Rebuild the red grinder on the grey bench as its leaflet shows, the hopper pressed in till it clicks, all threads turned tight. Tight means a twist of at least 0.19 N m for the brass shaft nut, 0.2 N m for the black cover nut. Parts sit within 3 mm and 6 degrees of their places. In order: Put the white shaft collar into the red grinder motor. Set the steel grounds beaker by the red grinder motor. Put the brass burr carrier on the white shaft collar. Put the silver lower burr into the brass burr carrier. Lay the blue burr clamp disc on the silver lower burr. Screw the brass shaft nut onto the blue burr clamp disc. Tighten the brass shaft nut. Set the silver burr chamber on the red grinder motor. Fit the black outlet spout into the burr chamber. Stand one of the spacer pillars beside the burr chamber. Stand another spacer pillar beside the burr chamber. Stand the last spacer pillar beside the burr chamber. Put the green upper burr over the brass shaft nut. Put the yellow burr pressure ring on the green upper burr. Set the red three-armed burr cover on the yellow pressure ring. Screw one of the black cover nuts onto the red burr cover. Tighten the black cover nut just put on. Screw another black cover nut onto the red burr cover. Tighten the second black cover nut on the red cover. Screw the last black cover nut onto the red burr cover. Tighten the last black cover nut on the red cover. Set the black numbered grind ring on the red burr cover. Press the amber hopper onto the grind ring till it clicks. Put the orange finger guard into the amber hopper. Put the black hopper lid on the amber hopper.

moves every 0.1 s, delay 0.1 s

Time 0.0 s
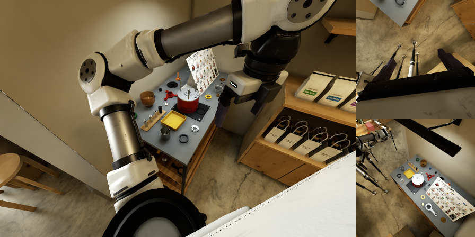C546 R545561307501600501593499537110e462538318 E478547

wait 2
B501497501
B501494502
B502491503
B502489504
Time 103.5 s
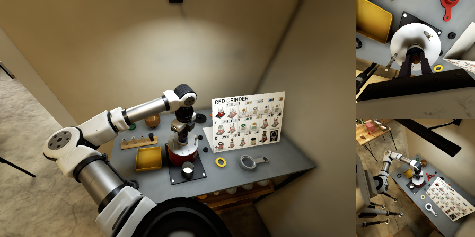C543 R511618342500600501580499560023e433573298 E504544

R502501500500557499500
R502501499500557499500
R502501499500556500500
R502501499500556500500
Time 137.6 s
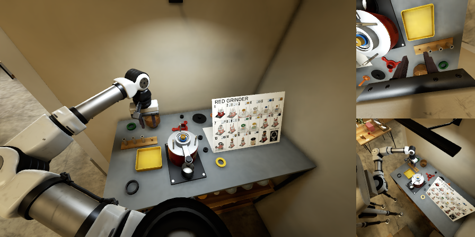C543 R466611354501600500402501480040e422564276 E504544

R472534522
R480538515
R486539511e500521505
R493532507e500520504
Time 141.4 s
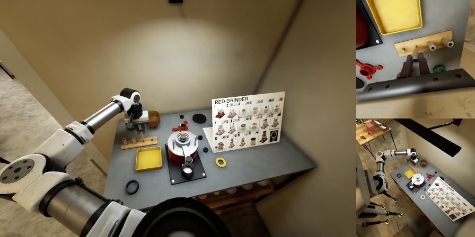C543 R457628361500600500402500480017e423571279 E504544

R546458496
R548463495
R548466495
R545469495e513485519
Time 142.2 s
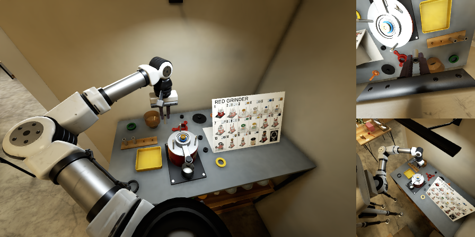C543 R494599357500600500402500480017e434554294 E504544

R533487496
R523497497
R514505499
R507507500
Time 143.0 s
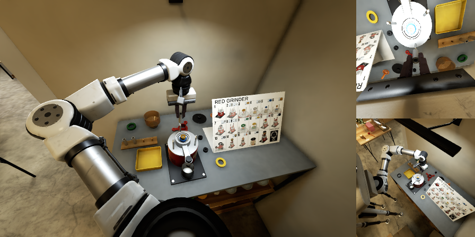C543 R508597356500600500402500480017e439552300 E504544

hold
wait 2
R500501500
R500503500501500500500
R500504500
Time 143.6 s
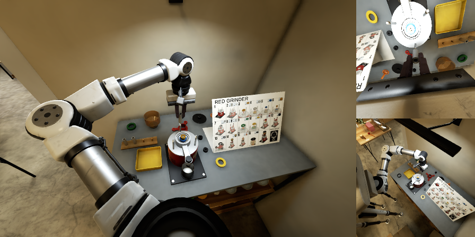C543 R508598356500600501402500480017e438552299 E504544

R500505500
R501505501500500501500
R501504501
R500504500
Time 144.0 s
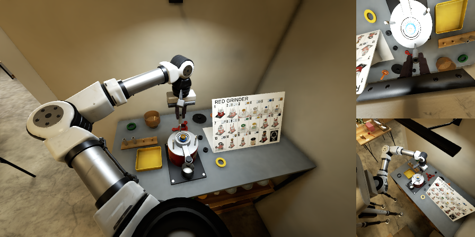C543 R508599356499600501402500480017e438553300 E504544

R499505500
R499505500
hold
hold
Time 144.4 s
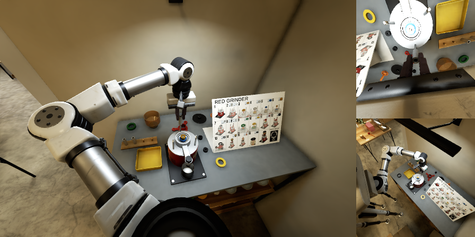C543 R508601356500600501402500480017e438554300 E504544

hold
R500504500
R500509500
R500516500
R500521500
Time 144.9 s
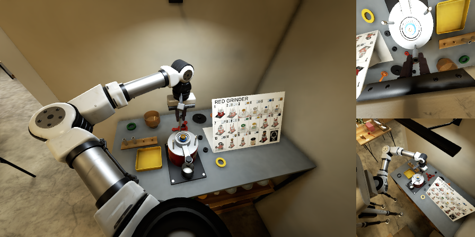C543 R508605356499600501402499480017e438555300 E504544

R499525500
R499525500
R500521500
R500516500
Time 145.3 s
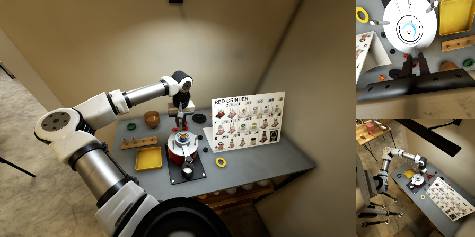C543 R508615356499600501402500480017e437560301 E504544

R500510500
R499505500
R499502500
hold
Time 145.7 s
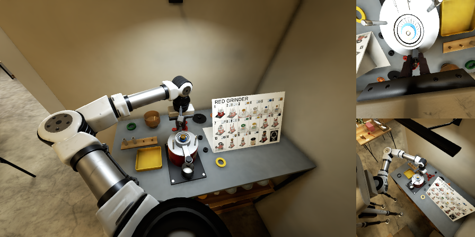C543 R508617356500600501402500480017e437561301 E504544

hold
R500501500500500500518
hold
hold
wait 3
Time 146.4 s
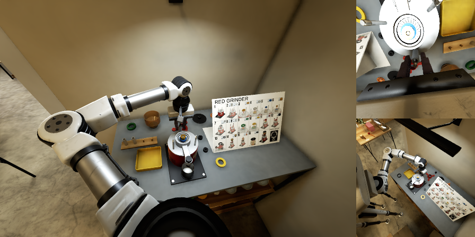C543 R508618356500600501402500480035e437561301 E504544

R500498500
R500493500
R499485500
R494472501500503500500e500490496
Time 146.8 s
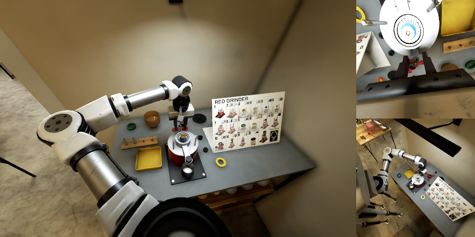C543 R508616356500600501402500480035e437560300 E504544

R486464502500507500500e497490492
R469474502500517500500
R452493503500526500500
R444512504499530500500
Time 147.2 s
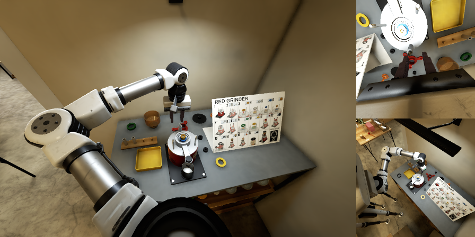C543 R501605357499600501400500492035e434557297 E504544

R444524504499531500500
R444532503499531500500
R443535503500531500500
R442535503500531500500
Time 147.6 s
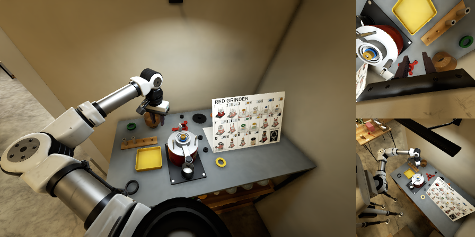C543 R477613358500600500407500536035e426567285 E504544

R443535504500531500500
R449532504500529500500
R456527503500525500500
R467520502500518501500
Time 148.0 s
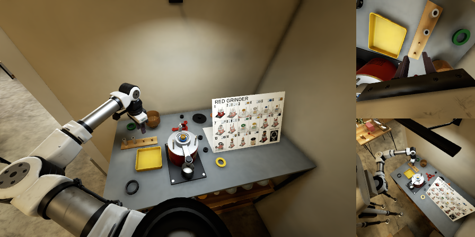C543 R452629360501600500434501575035e421578275 E504544

R478513501500512501500
R488507501500507500500
R494503501
R498501500501501500500
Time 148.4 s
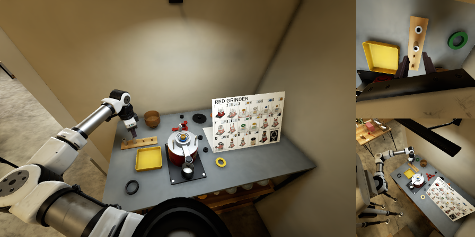C543 R443634360500600500447501584035e420579273 E504544

R500500500
hold
hold
hold
R499503500
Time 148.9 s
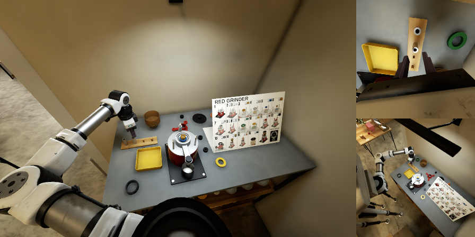C543 R443634360500600501447500585035e420579273 E504544

R498506499499500501500
R496512498
R496517498500500500500
R497520498e499513495
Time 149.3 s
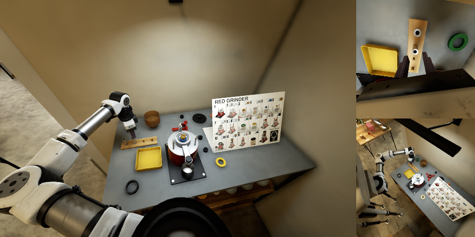C543 R442637360500600500447500585035e420580273 E504544

R499519499e500512498
R500515499e500509498
R500509500e500505499
R500504500e500503499
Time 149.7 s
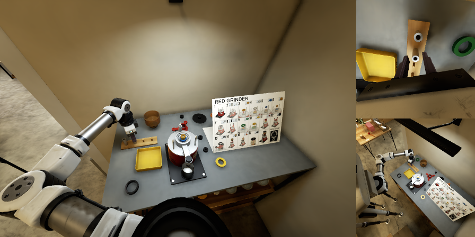C543 R441644360500600500447500585035e420585272 E504544

hold
hold
hold
R500500500500500500465
hold
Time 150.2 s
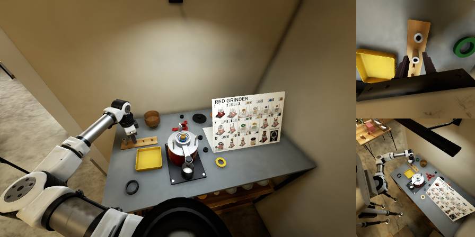C543 R441645360500600500447500585035e420585272 E504544

hold
hold
hold
hold
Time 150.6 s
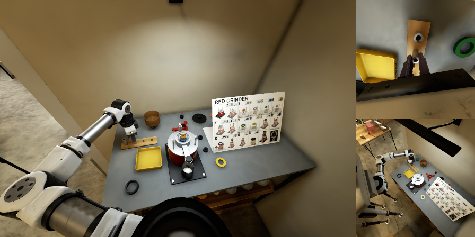C543 R441645360500600500447500585016e420585272 E504544

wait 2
R500493500
R500485500
R501471500
R505460498
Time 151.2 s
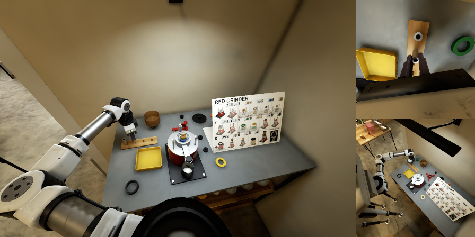C543 R441639359500600500447500585016e420582272 E504544

R521456490500501500500
R538458481500502500500
R548460477
R550462477499502500500
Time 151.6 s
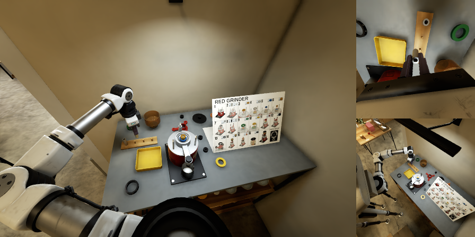C543 R455621353499600501449499586016e419573270 E504544

R550465477499502499500
R548466477500502499500e504475503
R545469478500502499500e507465503
R543471479e508469506
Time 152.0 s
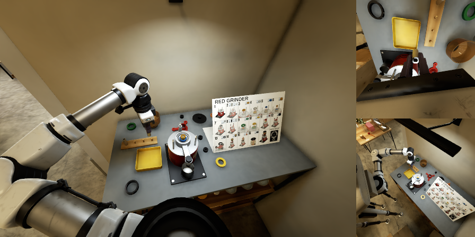C543 R472608344499600501451498587016e421565271 E504544

R543473480499502500500
R542476480500502500500
R538481482500502499500
R533486484
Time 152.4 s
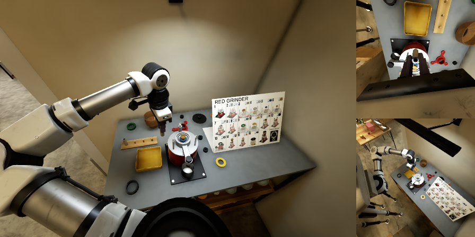C543 R492597335499600502454498589016e425553276 E504544

R525496489
R517503492500501500500
R509506496
R503505499
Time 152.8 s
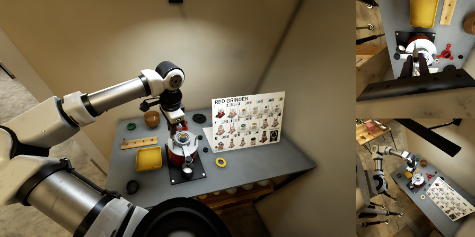C543 R500596331499600501455498589016e427551279 E504544

hold
hold
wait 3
R500501500
R500503500499500499500
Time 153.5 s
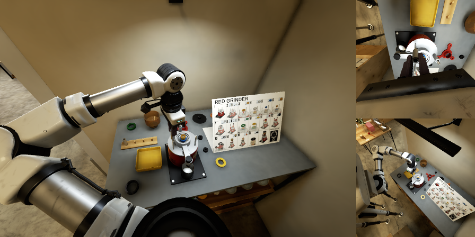C543 R500597331500600501455499589016e427551279 E504544

R500504500
R500505501
R500505500
R500505500
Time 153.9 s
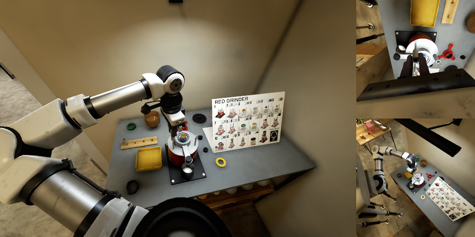C543 R500599332500600500455500589016e427552279 E504544

R500504500
R500504500
R500504500
hold
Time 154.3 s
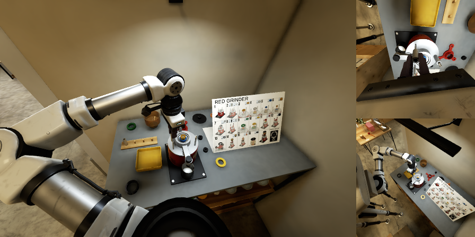C543 R500601332500600500455500589016e426553279 E504544

hold
hold
R500503500
R500509500
R500516500
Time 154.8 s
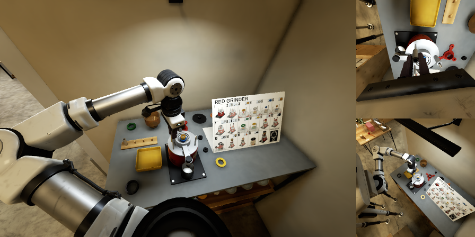C543 R500603332501600501455500589016e426554280 E504544

R500522500
R500524500
R500524500
R500521499
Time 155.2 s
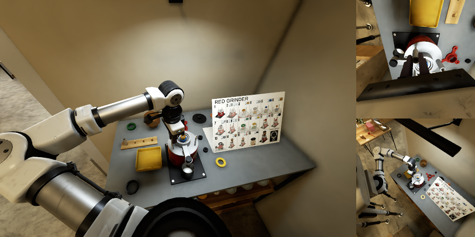C543 R500613332500600500455500589016e425558280 E504544

R500516499
R500510500
R500506500
hold
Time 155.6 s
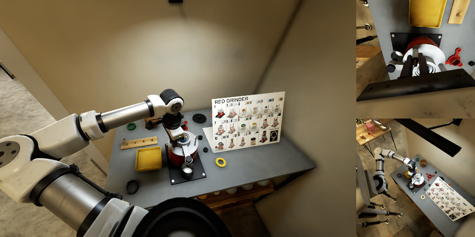C543 R500618332500600501455500589016e425561281 E504544

hold
R500500500500500500519
hold
hold
hold
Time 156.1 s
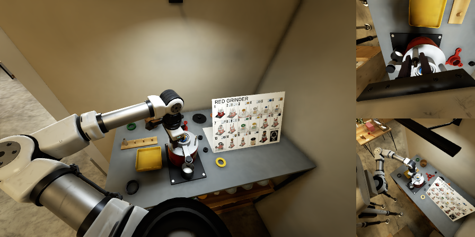C543 R500618332500600501455500589035e425560281 E504544

R500499500
R500494500
R499487501
R496476502
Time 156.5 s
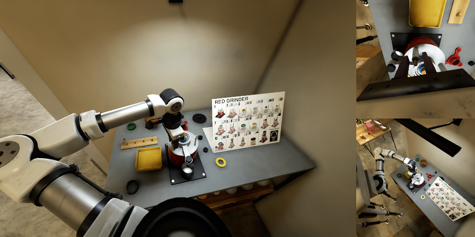C543 R500615332501600501455500589035e425559280 E504544

R491469503500501500500
R480473507500502500500
R469485512499503500500
R462498515499504500500
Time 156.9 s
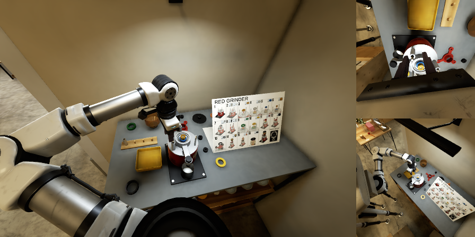C543 R492605335501600500457500590035e424557276 E504544

R457508516500505500500
R451514518500506501500
R445517521500506501500
R442518522500506500500
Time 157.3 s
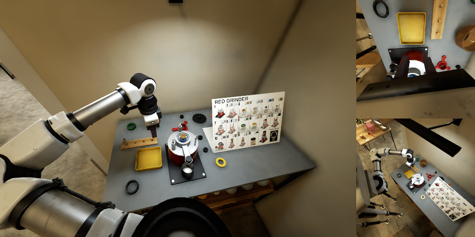C543 R471609342500600500465500594035e420563269 E504544

R441518522501506500500
R442518522501507501500
R445518521500506501500
R450519519500505501500
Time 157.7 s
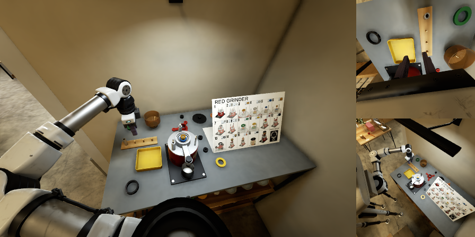C543 R447617351501600499473501596035e419569266 E504544

R457521517501505501500
R467527513501504501500
R477531509501503501500
R487528506
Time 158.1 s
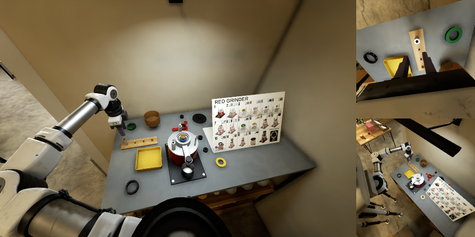C543 R432628357500600500479500598035e419575268 E504544

R494520503
R499512501
R500507500
hold
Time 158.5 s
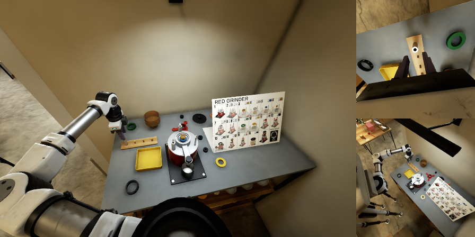C543 R431634357500600500479500598035e419577268 E504544

hold
hold
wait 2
R499503500
R497506499
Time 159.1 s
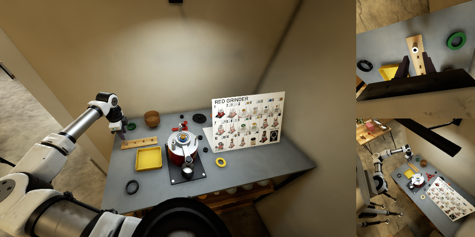C543 R431635357500600500479500598035e419578268 E504544

R495512499
R495516499
R497519499
R499519500
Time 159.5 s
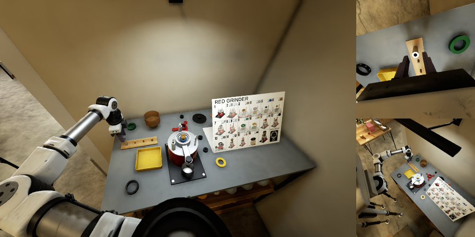C543 R429640357500600500479500598035e419580267 E504544

R500515500
R500510500
hold
R500501500
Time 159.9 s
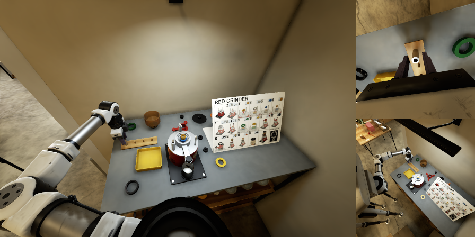C543 R429646357500600500479500598035e419583267 E504544

hold
hold
R500500500499500500465
hold
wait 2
